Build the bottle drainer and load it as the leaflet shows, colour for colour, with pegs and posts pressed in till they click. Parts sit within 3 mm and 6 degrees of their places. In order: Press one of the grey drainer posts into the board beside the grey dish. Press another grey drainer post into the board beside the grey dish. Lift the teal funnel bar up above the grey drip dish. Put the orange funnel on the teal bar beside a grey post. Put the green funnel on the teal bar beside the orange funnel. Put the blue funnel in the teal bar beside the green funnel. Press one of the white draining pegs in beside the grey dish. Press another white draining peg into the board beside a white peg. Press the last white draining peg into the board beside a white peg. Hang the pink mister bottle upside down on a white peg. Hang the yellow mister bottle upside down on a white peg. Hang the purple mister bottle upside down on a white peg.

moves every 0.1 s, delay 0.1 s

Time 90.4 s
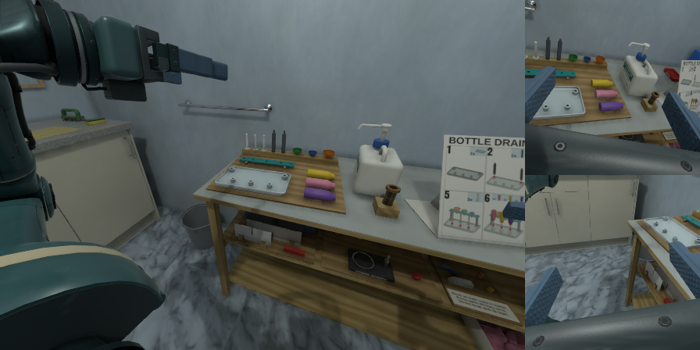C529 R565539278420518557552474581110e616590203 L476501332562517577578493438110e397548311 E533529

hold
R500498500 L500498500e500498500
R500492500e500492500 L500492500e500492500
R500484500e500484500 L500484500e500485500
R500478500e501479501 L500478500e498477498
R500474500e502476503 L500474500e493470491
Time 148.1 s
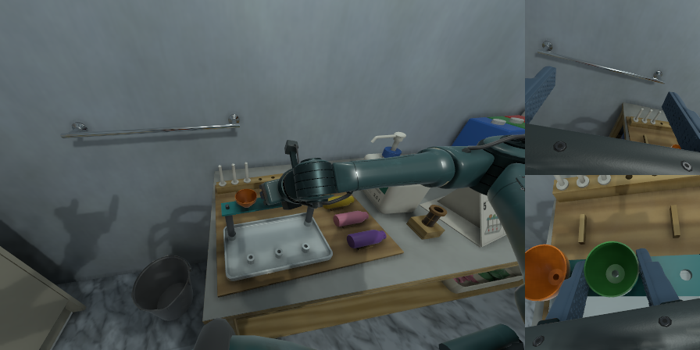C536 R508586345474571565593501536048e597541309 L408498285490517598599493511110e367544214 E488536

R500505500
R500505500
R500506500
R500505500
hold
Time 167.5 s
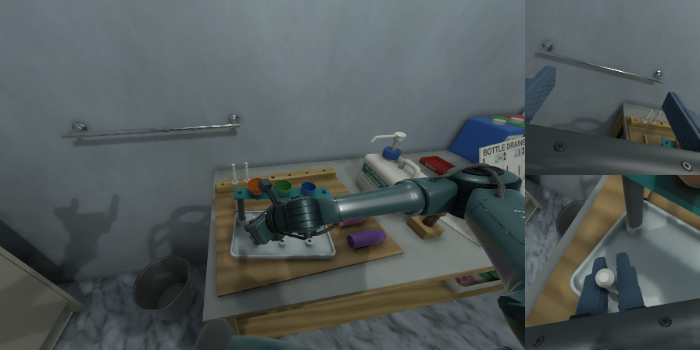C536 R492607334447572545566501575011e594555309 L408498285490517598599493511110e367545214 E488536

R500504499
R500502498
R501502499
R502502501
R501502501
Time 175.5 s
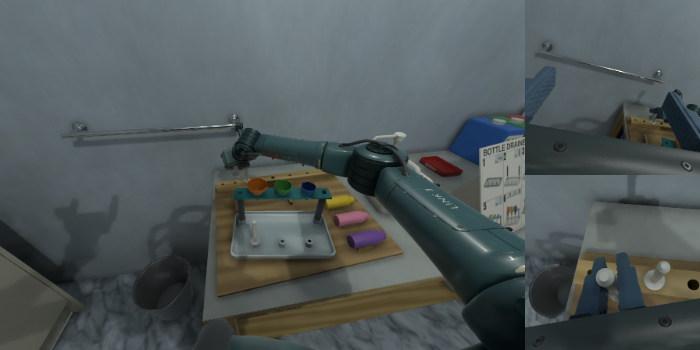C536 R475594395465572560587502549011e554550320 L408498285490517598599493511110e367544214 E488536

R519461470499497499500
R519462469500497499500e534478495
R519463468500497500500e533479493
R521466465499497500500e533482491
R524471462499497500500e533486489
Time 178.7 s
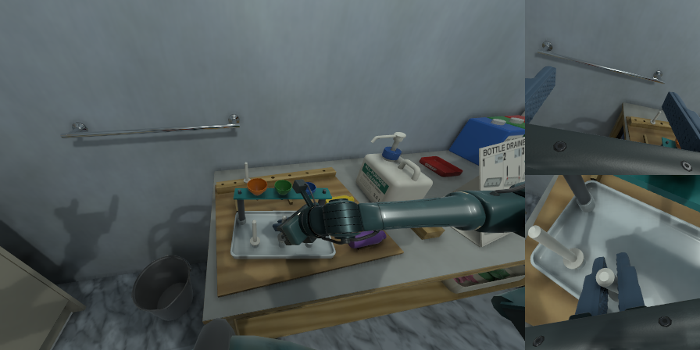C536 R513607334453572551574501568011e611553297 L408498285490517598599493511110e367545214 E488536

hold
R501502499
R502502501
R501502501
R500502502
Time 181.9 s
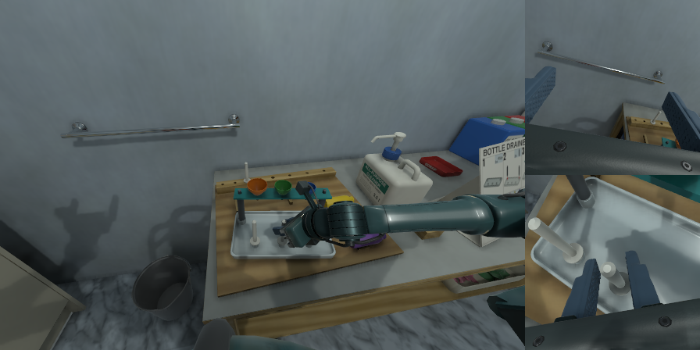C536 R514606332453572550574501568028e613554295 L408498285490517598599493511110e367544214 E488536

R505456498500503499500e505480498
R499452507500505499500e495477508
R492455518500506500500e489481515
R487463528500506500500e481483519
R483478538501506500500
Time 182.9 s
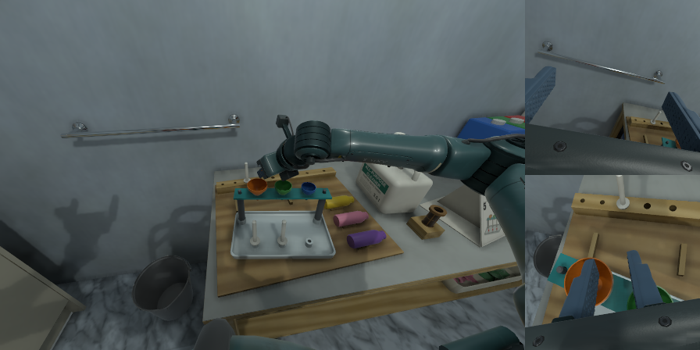C536 R503578360463573558585500553031e597541309 L408498285490517598599493511110e367545214 E488536

R479510547501505500500e465504516
R479513546501505500500e464507514
R479515546501505500500e461509513
R480517545502505500500e460508511
R483518540502504500500
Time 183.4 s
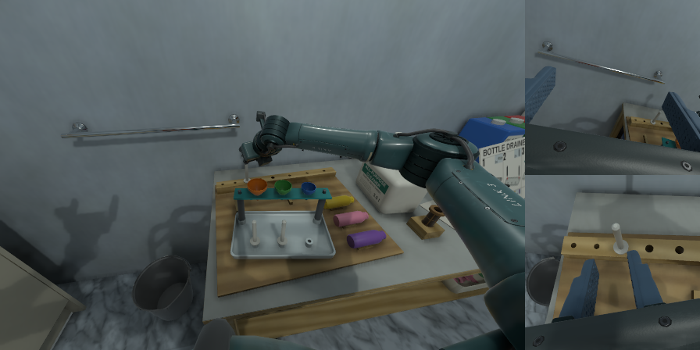C536 R491584386469573561590500545031e577543318 L408498285490517598599493511110e367544214 E488536

R485519534501503500500
R491517521
R497514509
R500509503
R500505501
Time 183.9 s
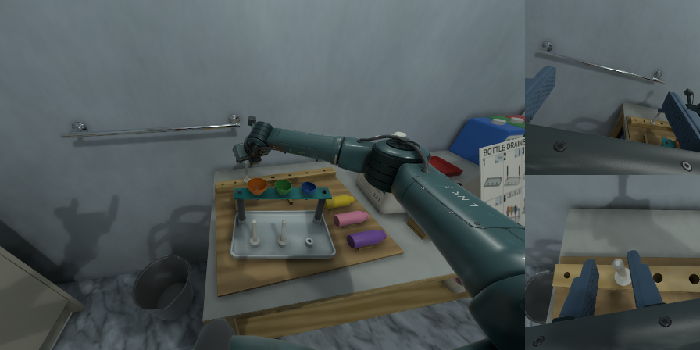C536 R486593398471572563591500541031e562547320 L408498285490517598599493511110e367544214 E488536

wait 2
R500500500
hold
R500501501
R499505502
R499511504
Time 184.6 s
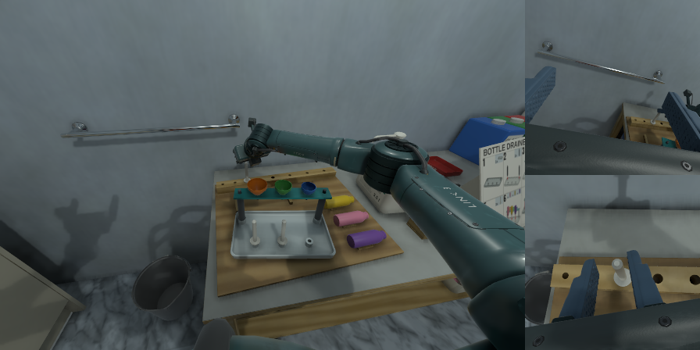C536 R486593399471572563591500541031e562548320 L408498285490517598599493511110e367544214 E488536

R498520507499500500500
R498527509
R497527510499500501500
R497524509
R497517506
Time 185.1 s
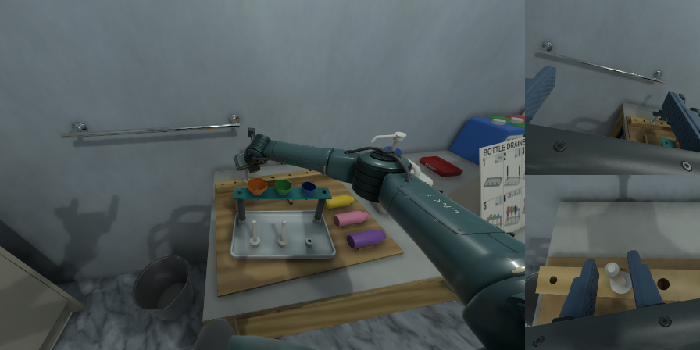C536 R485605403471573562591501541031e556554320 L408498285490517598599493511110e367544214 E488536

R498511504
R499505502
hold
hold
R500500500500500500469
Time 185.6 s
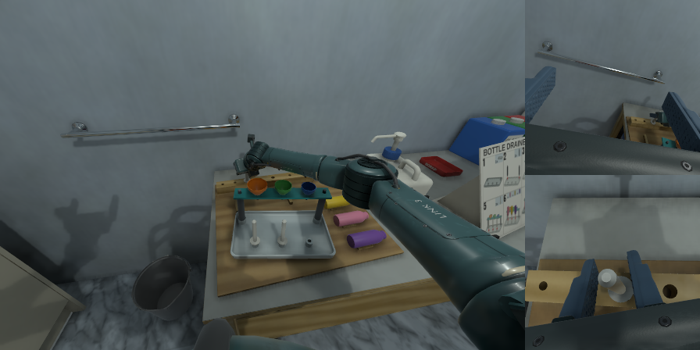C536 R484610404471573562591502541031e553557319 L408498285490517598599493511110e367544214 E488536

hold
hold
hold
hold
hold
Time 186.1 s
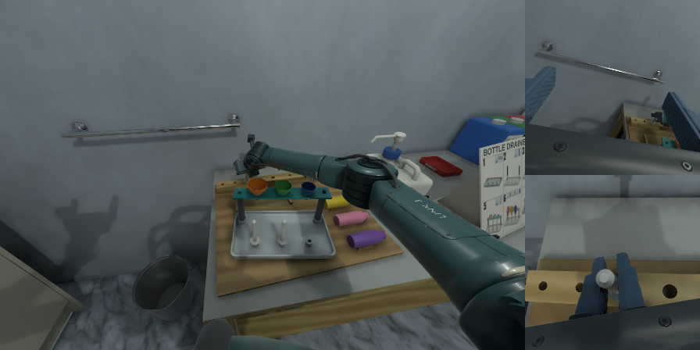C536 R484610405471573562591502541011e553557319 L408498285490517598599493511110e367544214 E488536

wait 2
R500492500
R501483499
R505476494
R509472487500499500500
R515469479500498500500
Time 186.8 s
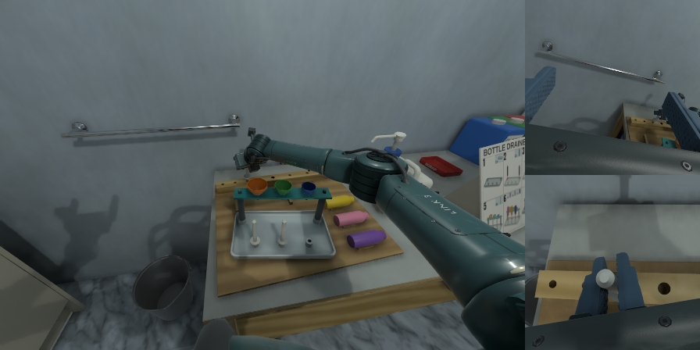C536 R485602403471572562591502541011e556554320 L408498285490517598599493511110e367544214 E488536

R520466472500497500500
R522465469500497499500
R523464468499497499500e540478492
R523464467499497500500
R524466466499497500500
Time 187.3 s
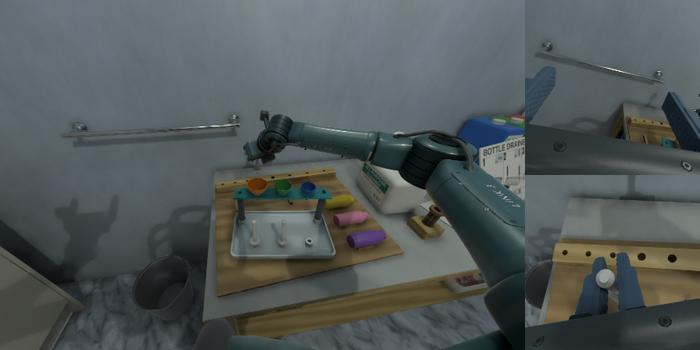C536 R496582387468572561589501546011e577544318 L408498285490517598599493511110e367544214 E488536

R526471464499497500500
R527476462500497500500
R528481460500497500500
R529486459499497500500
R531491457499497500500e537496472
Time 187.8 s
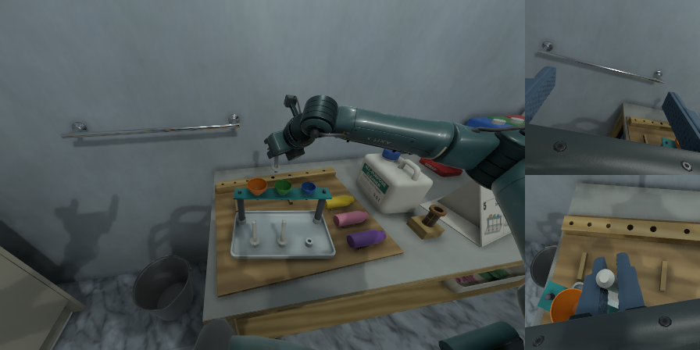C536 R511568366464572560586501551011e597538309 L408498285490517598599493511110e367544214 E488536

R531497456499497499500e536497469
R530503456499497500500e536502465
R530510458499496500500e535506461
R525523464500496500500
R520537471500496500500
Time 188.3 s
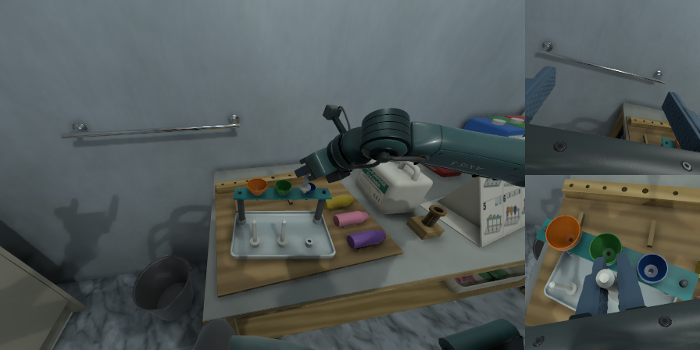C536 R527570342461572557583500556011e617539290 L408498285490517598599493511110e367545214 E488536

R512546481499496500500
R506550490499497500500
R503550495500497500500
R502545496500497500500
R501534497
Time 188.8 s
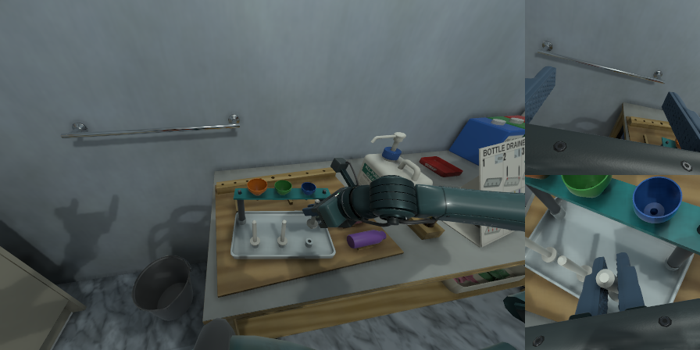C536 R532595335458572555579500561011e625546279 L408498285490517598599493511110e367545214 E488536

R500520499
R500509500
R500504500
hold
hold
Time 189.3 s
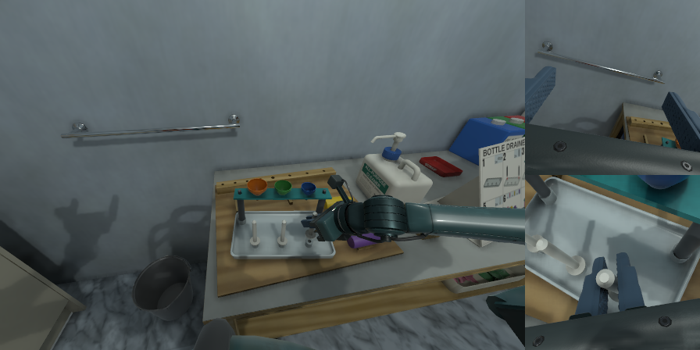C536 R532604334457572554579500562011e624549279 L408498285490517598599493511110e367545214 E488536

hold
R501504500
R502507500
R501508500
R500507500499500501500
R500505500
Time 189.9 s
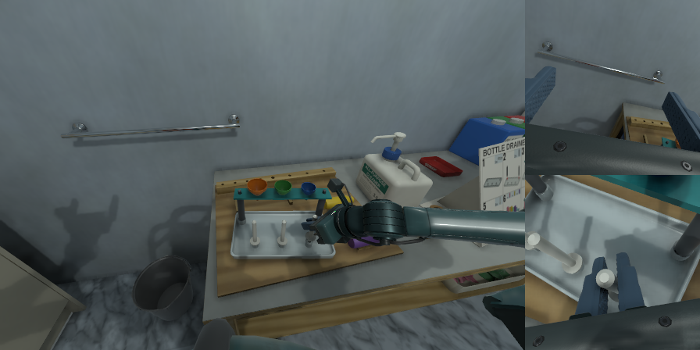C536 R533606334457572554579500562011e624549279 L408498285490517598599493511110e367545214 E488536

R501504500500500500500
R500503500
R500502499
R501501499
R502502500
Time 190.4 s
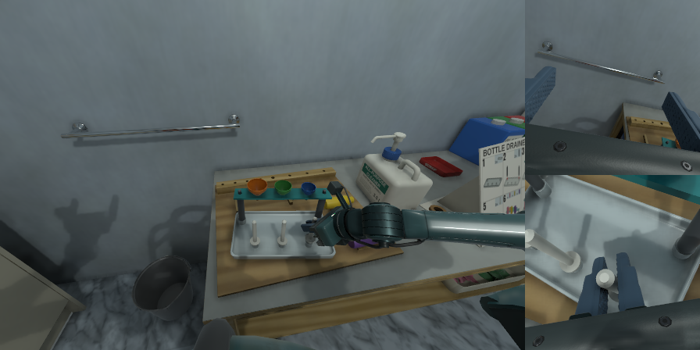C536 R533608334457572554579501562011e624550279 L408498285490517598599493511110e367545214 E488536

R501502501
R499503502
R499503501
R500503500
hold
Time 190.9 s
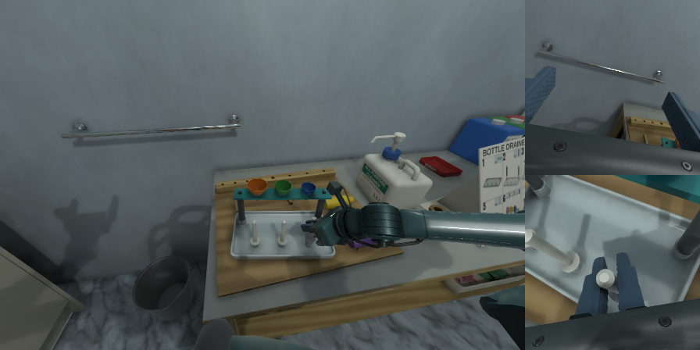C536 R533608335457572554579501562011e624550280 L408498285490517598599493511110e367545215 E488536

hold
R500506500
R500511500
R500514500
R500514500
R500516500
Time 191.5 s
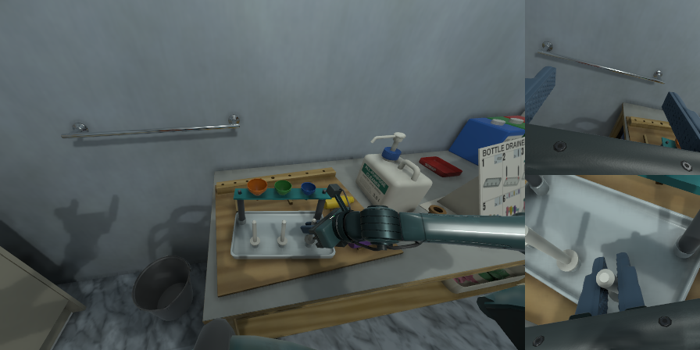C536 R533610335457572555578500562011e624551280 L408498285490517598599493511110e367545215 E488536

R500517500
R500515500
R500517500
hold
hold
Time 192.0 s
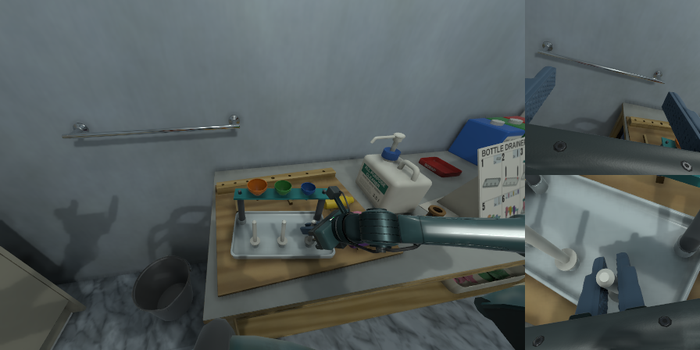C536 R533611335457571555578500562011e624552280 L408498285490517598599493511110e367545215 E488536

R500507500
R500498500498500500517
R500496500
hold
R500495499
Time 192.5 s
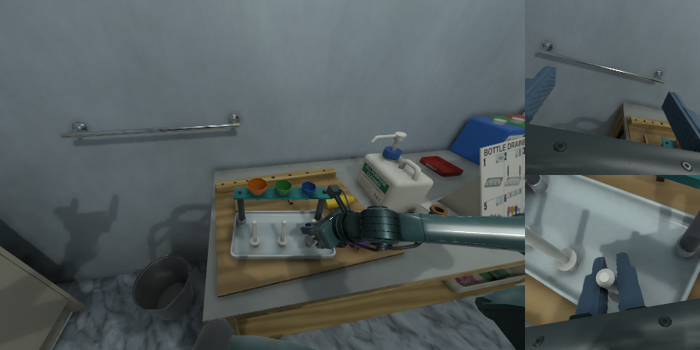C536 R533611334457572554578501562011e624551279 L408498285490517598599493511110e367545214 E488536

hold
hold
hold
hold
hold
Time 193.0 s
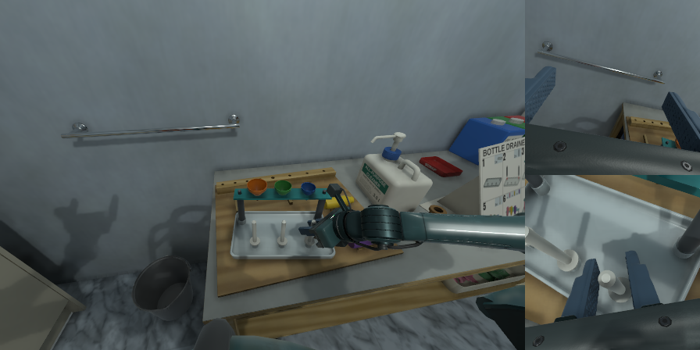C536 R533610334457572554578501562028e624551279 L408498285490517598599493511110e367545214 E488536

R500501500
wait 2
R502496498
R504491495
R507484491
R509478489
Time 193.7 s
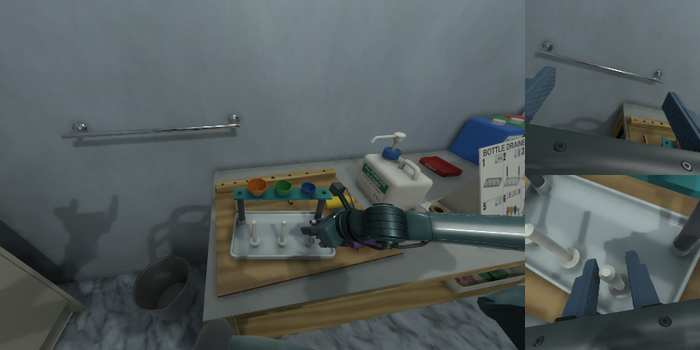C536 R534607333457572554578501562028e625550278 L408498285490517598599493511110e367545214 E488536

R509475489
R508477491500501500500
R505483494
R502489497
hold
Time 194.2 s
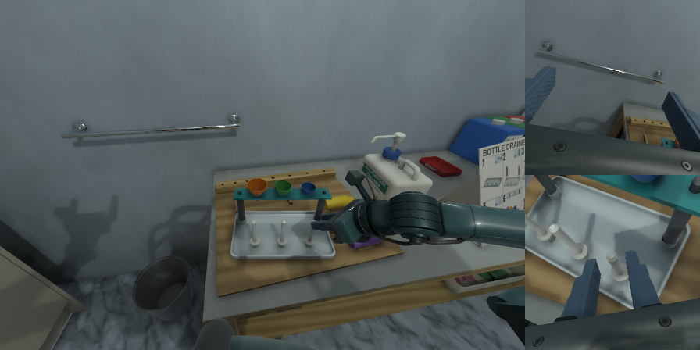C536 R538596328457572554579501561028e629545269 L408498285490517598599493511110e367545214 E488536

R500499500
R500500500
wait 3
B499498500
B498493500
B495486500
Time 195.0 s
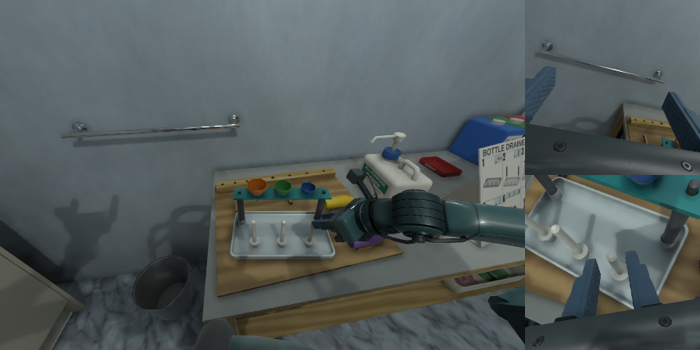C536 R538595328457572554579501561028e629545268 L408498285490517598599493511110e367545214 E488536

B492480500
B490474500
B489470500
B488468500
B488468500
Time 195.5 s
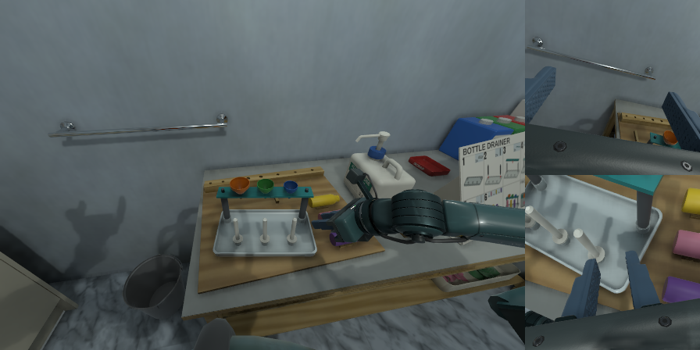C536 R538595328457572554579501561028e628545268 L408498285490517598599493511110e365545215 E488536

B489469500
B490473500
B491477500
B494483500
B496490500
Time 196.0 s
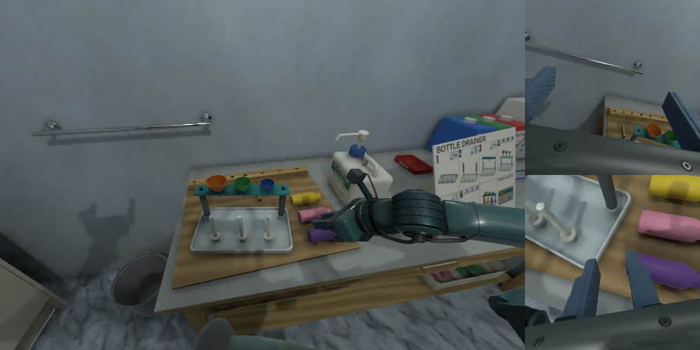C536 R538595328457572554579501562028e628545268 L408498285490517598599493511110e365545215 E488536

hold
hold
hold
hold
hold
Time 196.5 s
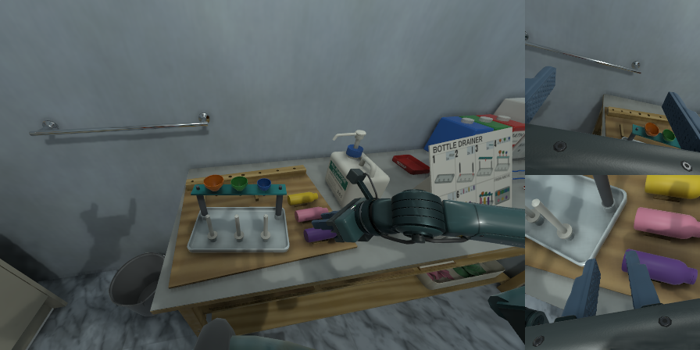C536 R538595328457572554579501561028e630545268 L408498285490517598599493511110e367545214 E488536

hold
R500500501500499500500
R500501502500498499503
R500502504499496497500
R499503507498493495505
R499504510498489493500
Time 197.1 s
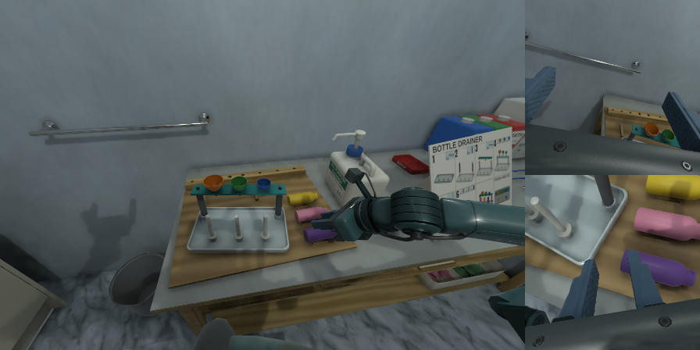C536 R538595329457574552577500564031e629545269 L408498285490517598599493511110e367545214 E488536

R499506513498487492500
R499506514497485491500
R499506514497485491506
R499506514497485491500
R499506514497485491503
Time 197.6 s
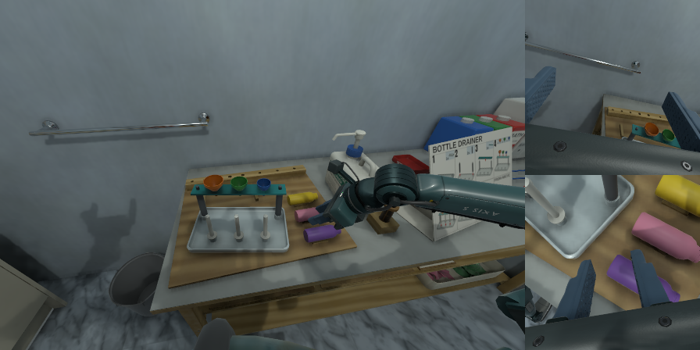C536 R538598335457582537558493581039e625546278 L408498285490517598599493511110e367545214 E488536

R499505513497485491500
R500505513497485490503
R500506514498485490500
R500506514498485491500
R500505514497485491500
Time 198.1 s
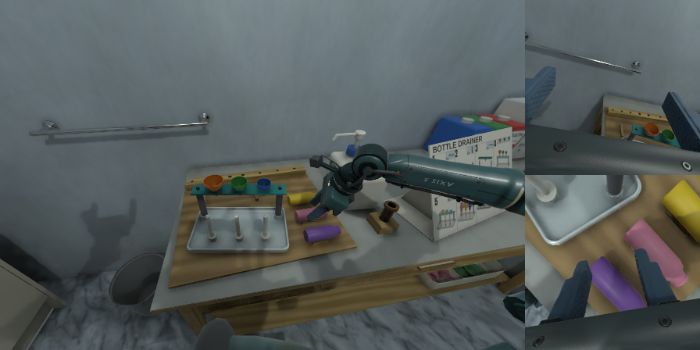C536 R537601343464591520530491595045e618547290 L408498285490517598599493511110e367545214 E488536

R500505514497486491506
R500505514497486491500
R501505514497485491503
R501505514497485491500
R501505514497486491500e480496517
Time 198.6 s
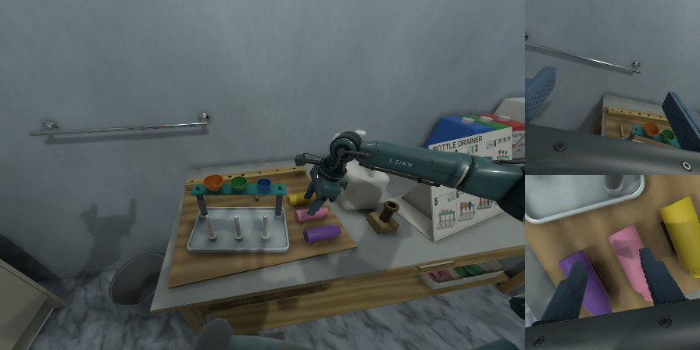C536 R537604351476597505500495600054e608548301 L408498285490517598599493511110e367545214 E488536

R501507513498487492500
R502509511498489493500
R504511507499494496500
R504512503500498498503
R502508500
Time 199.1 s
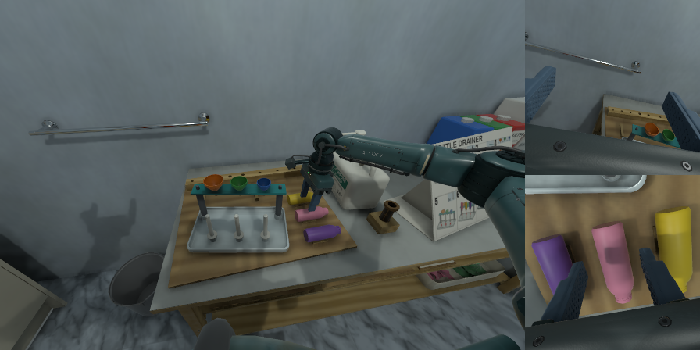C536 R538608357488599497479500598054e599547308 L408498285490517598599493511110e367544214 E488536

R500504500
hold
hold
hold
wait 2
R502507500
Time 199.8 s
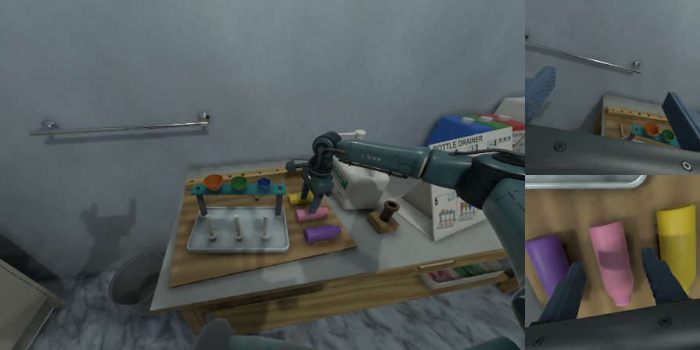C536 R539611357489599497478500598057e599548308 L408498285490517598599493511110e367544214 E488536

R505515499500501501500
R507524499
R508529500
R507524501
R505516501
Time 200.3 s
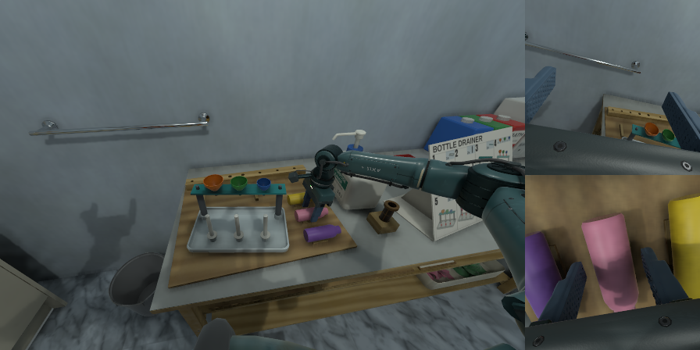C536 R542622357488599497479500598057e600552307 L408498285490517598599493511110e367544214 E488536

R503508500
hold
hold
R500499500500500500478
hold
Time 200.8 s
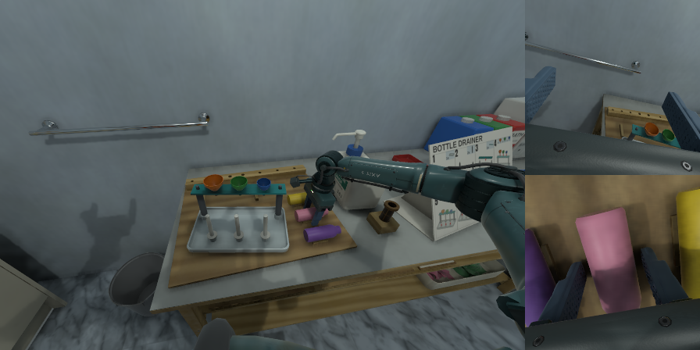C536 R543625357488599497479500598057e600554306 L408498285490517598599493511110e367544214 E488536

hold
hold
hold
hold
R500500499500500500492
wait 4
R500492499
R500484499
R499473500501500501500
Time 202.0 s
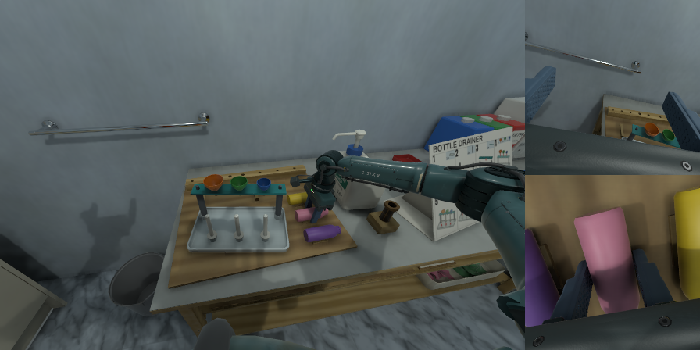C536 R543624357488599497480500598042e600553306 L408498285490517598599493511110e367544213 E488536

R498474500502501504500
R496477501505501509500
R495479501508501513500
R494479501509501515507
R494478502509502515500
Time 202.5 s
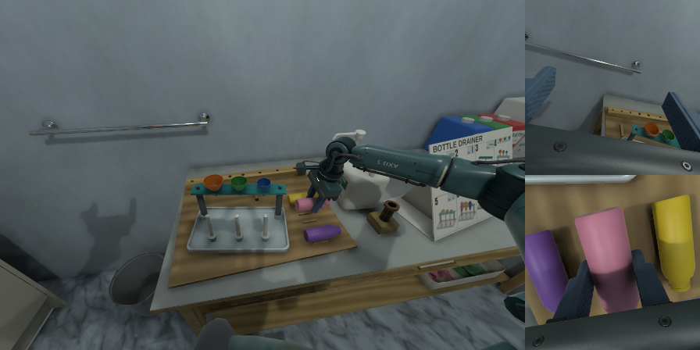C536 R541611357476597505482490598038e606550302 L408498285490517598599493511110e367544214 E488536

R494477502509502515500
R494476502509503516500
R495477501508503515500
R495476501509503515500e515494482
R494475501509504515500
